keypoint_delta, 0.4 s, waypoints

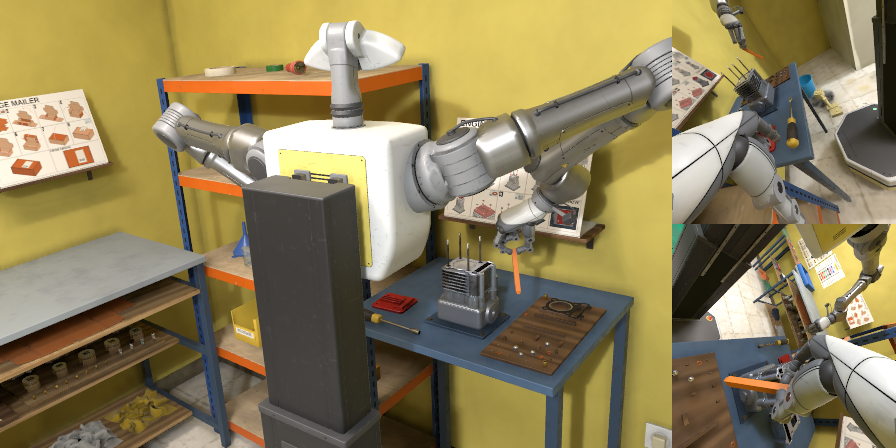R 388 581 1452, 6 93 37, -99 0 16, 0, tips 18 40 122, 19 62 123, 7 48 68, -11 46 61. L -112 701 1682, 0 100 0, -93 0 36, 74, tips 9 10 133, 16 -112 134, 6 -47 81, -11 -43 72. Base. Camera 817, -2 31 95, 100 8 0

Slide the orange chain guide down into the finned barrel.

R490492503451478549452477533t501509497i502491496m500500500r500499501 L500500500496500501504500498t500500500i500500500m500500500r500500500 B500500500
